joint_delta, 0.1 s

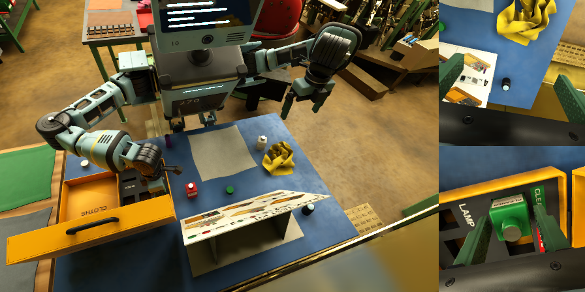R joints 121 55 -91 115 -89 90 -31, 468 -259 58, 1 0 -100, 100 0 1, 52. L joints 162 41 -100 90 123 -108 51, 471 240 339, 0 0 -100, 0 100 0, 110. Torso joints 377. Base. Camera 864 -199 812, -56 24 -80, 32 95 6

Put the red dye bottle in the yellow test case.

R522499519497526528499500
